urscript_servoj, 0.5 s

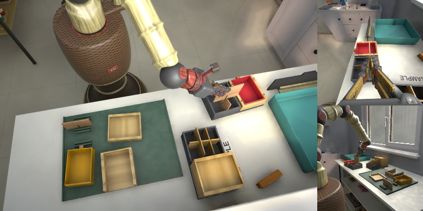R joints -6 19 42 73 70 49 61, 709 268 165, 22 73 -64, 96 -28 1, 3. Torso joints 166. Camera 939 -174 853, -40 25 -88, 55 84 -1
servoj([-0.1032, 0.3258, 0.7380, 1.2674, 1.2225, 0.8530, 1.0725])
rq_move(249)
set_torso([0.166])

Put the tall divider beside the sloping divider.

servoj([-0.1048, 0.3413, 0.7496, 1.2613, 1.2355, 0.8426, 1.0509])
rq_move(255)
